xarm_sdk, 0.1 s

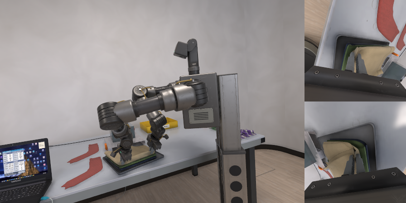R 376 -105 56, 37 -39 -84, -58 62 -54, 7. L 537 46 58, 37 -39 -84, 58 -61 54, 7. Base. Camera 121 1061 545, 17 -98 -12, -98 -16 -11
right.set_servo_cartesian([376.0, -104.6, 56.4, -147.6, 0.1, -136.7])
right.set_gripper_position(57)
left.set_servo_cartesian([536.6, 45.8, 57.6, 147.3, 0.1, 43.5])
left.set_gripper_position(56)
base.move(0.0, 0.0, 0.0)

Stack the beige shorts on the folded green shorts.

right.set_servo_cartesian([376.7, -105.4, 56.4, -148.1, 0.1, -136.7])
right.set_gripper_position(297)
left.set_servo_cartesian([538.7, 44.7, 56.5, 147.8, 0.1, 43.5])
left.set_gripper_position(296)
base.move(-0.2, 0.0, 0.0)
